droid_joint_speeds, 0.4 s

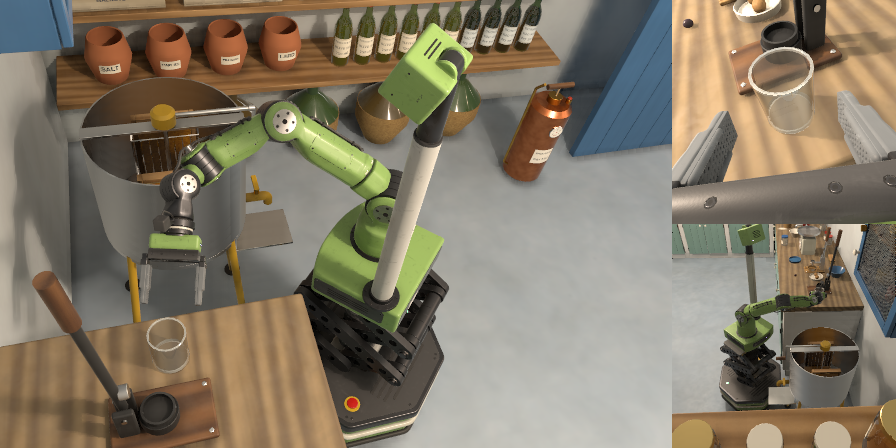R joints -15 54 52 78 -25 39 124, 257 506 950, -45 76 -47, 86 51 0, 91. Torso joints 57. Camera -243 982 2001, 24 -60 -77, -87 -48 11

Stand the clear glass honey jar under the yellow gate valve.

[-0.01, 0.00, 0.00, 0.01, 0.01, -0.02, -0.01, 0.03, 0.000]
